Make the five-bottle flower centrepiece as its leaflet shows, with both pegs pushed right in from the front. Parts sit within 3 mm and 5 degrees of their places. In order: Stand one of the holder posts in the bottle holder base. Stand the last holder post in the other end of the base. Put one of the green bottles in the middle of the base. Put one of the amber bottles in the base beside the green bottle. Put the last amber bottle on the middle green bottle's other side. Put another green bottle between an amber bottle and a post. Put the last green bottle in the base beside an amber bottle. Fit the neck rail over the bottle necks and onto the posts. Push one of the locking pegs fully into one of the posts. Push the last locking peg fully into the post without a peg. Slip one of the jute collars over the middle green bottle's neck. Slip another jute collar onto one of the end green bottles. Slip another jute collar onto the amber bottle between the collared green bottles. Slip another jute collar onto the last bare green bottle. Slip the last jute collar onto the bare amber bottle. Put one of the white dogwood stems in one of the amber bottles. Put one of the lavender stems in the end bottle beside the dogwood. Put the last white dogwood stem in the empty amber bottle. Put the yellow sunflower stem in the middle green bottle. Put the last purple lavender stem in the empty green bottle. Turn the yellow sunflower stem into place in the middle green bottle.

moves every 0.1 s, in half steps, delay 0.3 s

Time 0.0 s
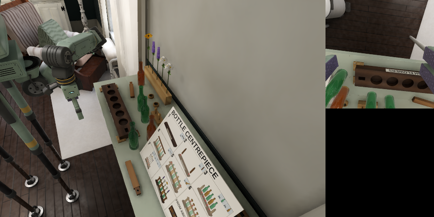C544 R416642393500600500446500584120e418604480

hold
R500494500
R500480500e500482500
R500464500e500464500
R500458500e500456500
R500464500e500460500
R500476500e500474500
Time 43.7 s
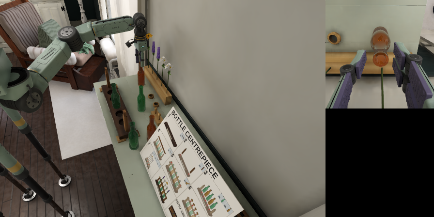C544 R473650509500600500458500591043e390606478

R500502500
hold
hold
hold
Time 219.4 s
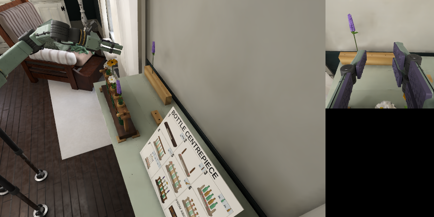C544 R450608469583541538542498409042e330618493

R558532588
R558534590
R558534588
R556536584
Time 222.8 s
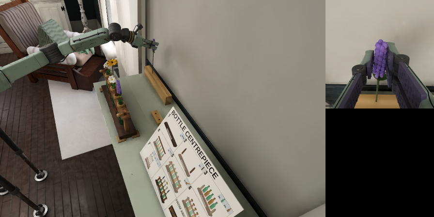C544 R493624519583541537542496409017e357629482

R477440484
R458446471
R437448458
R424454449e434480532
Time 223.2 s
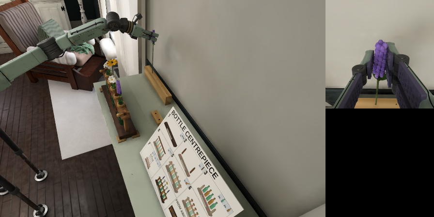C544 R492611518583541537542496409017e359621480

R420458445e432478529
R418460445e433480524
R418462445e439482520
R418460445e441480516
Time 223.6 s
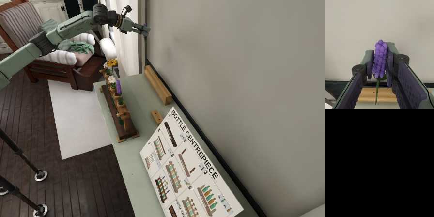C544 R478600509584540538543496410017e348617486

R418460443e445478512
R420462443e448476507
R418460443
R418458443
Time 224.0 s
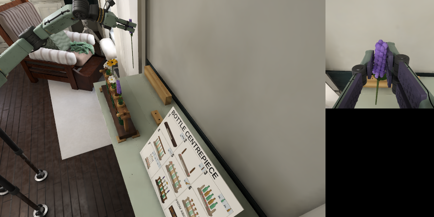C544 R461591497584540538542496409017e335613490

R418460445
R424466449
R433476454e460480499
R445488462e466484498
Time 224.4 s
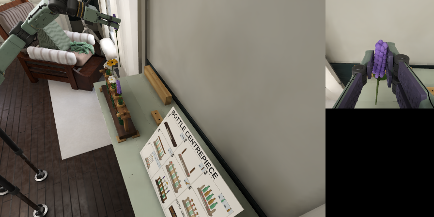C544 R444583485584540537542496409017e324608492

R466506476
R483520489
R496518496
hold
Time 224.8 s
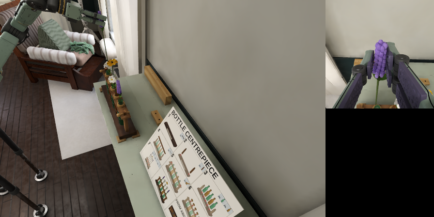C544 R431579476584540537542496409017e315604492

hold
R502508498
R506520496
R506538498
R502554500
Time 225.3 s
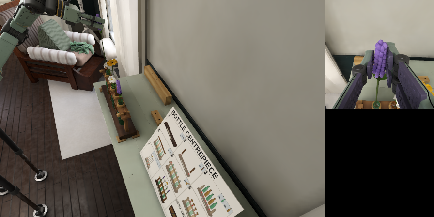C544 R430581475583541537542496409017e314606492

R500574500
R500590500
R500602500e479554511
R500606500
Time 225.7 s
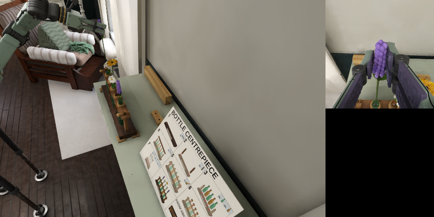C544 R431587475583541537542496409017e313610493

R498598500
R500584500
R500566500
R500548500
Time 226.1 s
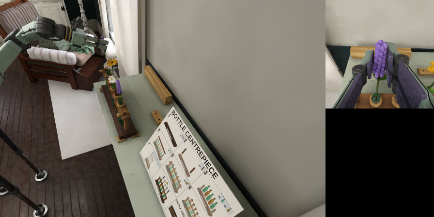C544 R431607475583540537542496410017e309622496

R500532500
R500518500
hold
hold
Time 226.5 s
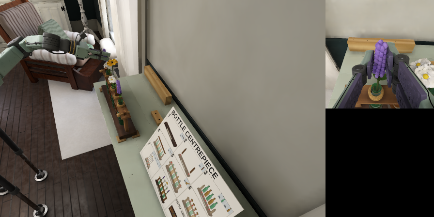C544 R431624475584540537542496409017e307631497

hold
hold
R500500500500500500514
hold
hold
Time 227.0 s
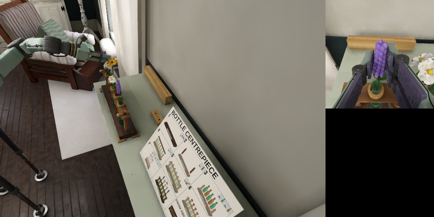C544 R431626475583541537542496409017e307632497

hold
hold
hold
R490500497
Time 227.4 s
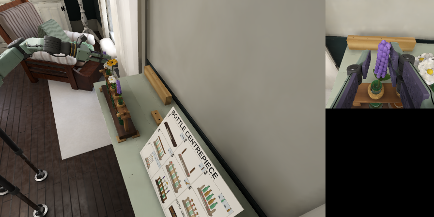C544 R431626475584541537542496409031e307632497

R471500488
R457500481
R450500477
R450494477500500500538
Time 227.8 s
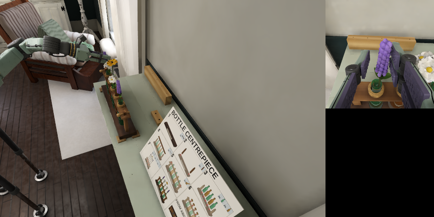C544 R429626474583541537542496409032e307633497

R457480481
R461462483
R461446483
R463436482
